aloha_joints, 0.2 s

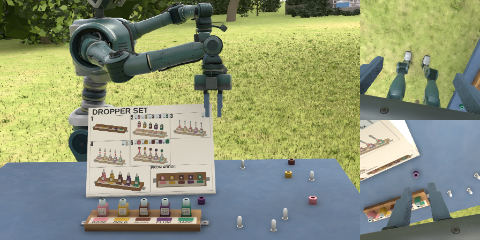R joints 72 62 -57 67 -113 103 -83, 499 -537 262, -2 -15 -99, 99 -13 0, 26. L joints 108 23 -94 91 -73 93 -112, 461 62 351, 0 0 -100, 0 -100 0, 110. Torso joints 474. Base. Camera 520 -1946 612, -9 96 -25, 100 8 -4
[1.889, 0.400, -1.648, 1.586, -1.277, 1.615, -1.960, 1.00, 1.257, 1.078, -0.996, 1.171, -1.975, 1.798, -1.445, 0.24, 0.474, 0.000, 0.000, 0.000]

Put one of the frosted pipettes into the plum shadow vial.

[1.889, 0.401, -1.648, 1.586, -1.277, 1.614, -1.960, 1.00, 1.314, 1.080, -0.995, 1.344, -1.950, 1.885, -1.549, 0.24, 0.474, 0.000, 0.000, 0.000]
